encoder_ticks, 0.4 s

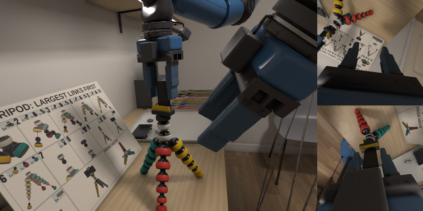R joints -37 45 55 0 -100 -13, 564 144 1076, 0 0 -100, 76 -65 0, 47. L joints 35 8 104 38 -98 -34, 513 353 1070, 49 -41 -77, 26 91 -32, 50. Torso joints 845. Base. Camera 589 592 1167, -3 -96 -26, -100 5 -8
1633,2562,2673,2051,909,1901,47,2449,2141,3235,2485,934,1658,50,845,0,0,2048

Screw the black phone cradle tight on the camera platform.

1633,2563,2672,2051,911,1891,22,2448,2141,3235,2485,934,1658,50,845,0,0,2048
